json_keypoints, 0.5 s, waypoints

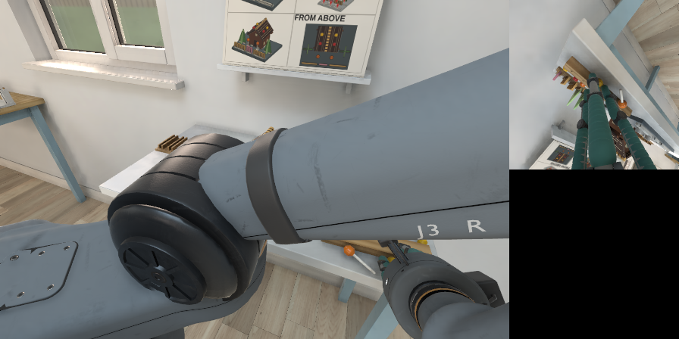R 413 -374 846, 81 -4 -59, -59 3 -81, 30. Base. Camera 48 -207 1248, 77 29 -56, 36 -93 1
{"arm": {"points": [315.7, -369.3, 916.9, 427.4, -374.4, 866.6, 398.1, -373.1, 826.2]}, "base": [0.0, 0.0, 0.000]}

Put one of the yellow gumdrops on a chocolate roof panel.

{"arm": {"points": [318.5, -369.1, 914.9, 426.9, -374.1, 860.1, 404.0, -373.2, 828.6]}, "base": [0.0, -0.1, 0.000]}
